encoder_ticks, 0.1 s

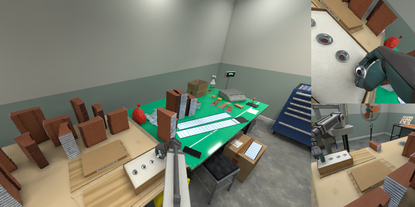R joints 53 78 14 36 -58 -67, 457 -369 96, 2 1 -100, 100 0 2, 36, tips 15 19 122, 24 70 123, 6 69 123, -7 29 64, -17 31 57. Torso joints 696. Base. Camera 18 106 904, 63 -62 -48, -70 -71 0
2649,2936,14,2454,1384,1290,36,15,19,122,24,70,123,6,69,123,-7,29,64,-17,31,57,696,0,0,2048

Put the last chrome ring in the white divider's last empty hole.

2648,2936,14,2453,1385,1292,37,15,19,122,24,71,123,6,70,123,-8,29,64,-16,31,58,696,0,0,2048
